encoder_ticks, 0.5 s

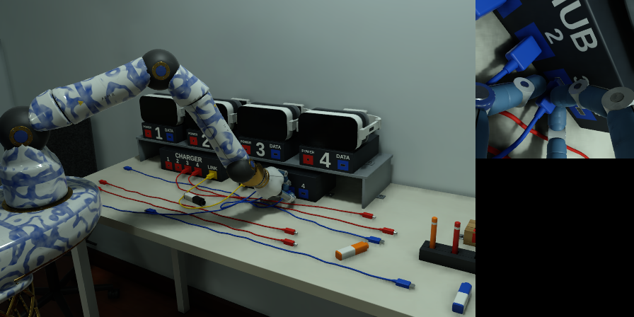R joints 38 66 -4 88 -58 -41 91, 643 -339 30, 83 -3 -56, 25 -88 41, 13, tips 0 -17 145, 3 3 138, -18 13 146. Torso joints 574. Base. Camera -526 -1036 612, 76 56 -33, 58 -81 -6
2486,2793,1997,3044,1386,1583,3080,13,0,-17,145,3,3,138,-18,13,146,574,0,0,2048

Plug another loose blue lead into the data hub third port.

2505,2770,1988,3094,1368,1558,3062,16,0,-18,145,9,6,141,-17,13,146,574,0,0,2048
